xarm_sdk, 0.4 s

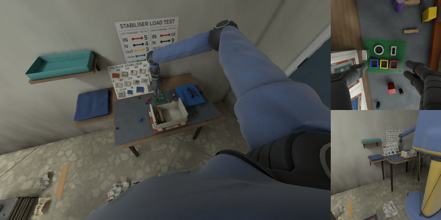R 866 -168 839, 1 0 -100, -99 14 0, 99, tips 0 -61 176, 15 60 178, -15 60 178. Base. Head -17 53. Camera 130 -27 1582, 57 -18 -80, -29 -96 0
arm.set_servo_cartesian([865.8, -167.9, 839.0, -179.7, 0.2, -97.9])
arm.set_gripper_position(551)
arm.move_thumb(0.0, -61.4, 176.3)
arm.move_index(15.2, 59.9, 177.7)
arm.move_middle(-15.2, 59.9, 177.7)
base.move(0.0, 0.0, 0.0)
head.move(-17.1, 52.7)

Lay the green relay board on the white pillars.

arm.set_servo_cartesian([865.8, -169.4, 829.1, -179.7, 0.1, -97.9])
arm.set_gripper_position(552)
arm.move_thumb(0.0, -61.3, 176.3)
head.move(-17.2, 52.7)
